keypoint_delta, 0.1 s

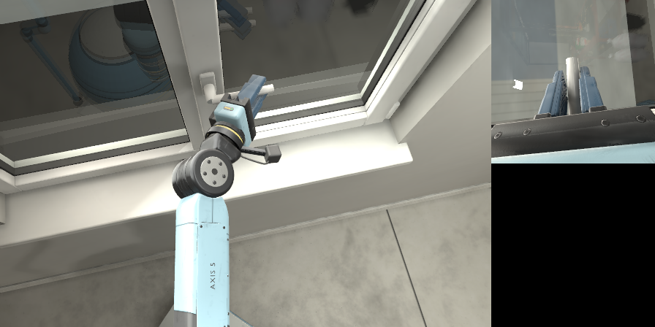R 27 704 405, 43 22 88, 15 94 -31, 21. Camera 2221, 0 94 34, 100 0 0

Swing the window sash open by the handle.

R519491465484516502478476517
